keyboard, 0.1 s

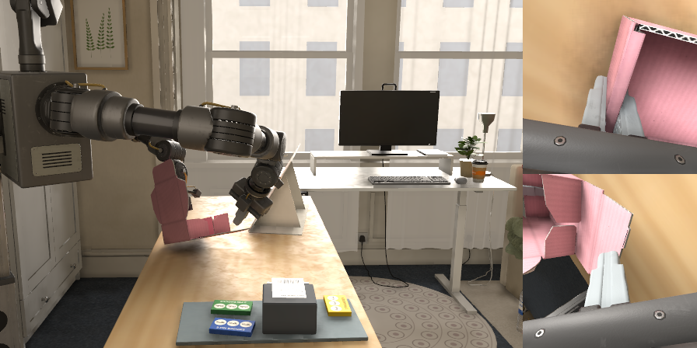R -64 442 1481, -39 79 47, 73 57 -37, 0. L -260 575 1760, 18 94 -29, 51 -34 -79, 9. Base. Camera 603, 0 20 98, 100 0 0

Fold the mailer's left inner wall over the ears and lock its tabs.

R> d3 f17 s5 k1 e5 j2 L> x9
